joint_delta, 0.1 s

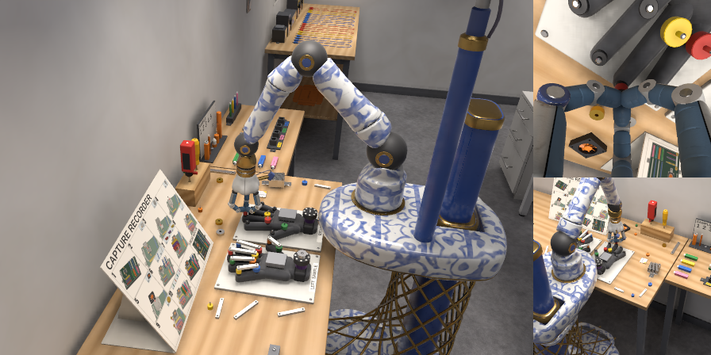R joints 9 40 7 116 -11 25 -90, 471 -22 59, 1 0 -100, -12 99 0, 0, tips 0 -8 130, 6 3 130, -7 4 130. Torso joints 591. Base. Camera 192 1242 1013, 14 -83 -54, -98 -18 3

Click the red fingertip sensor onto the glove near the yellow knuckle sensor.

R501497502500501506501500 T499 B500500500
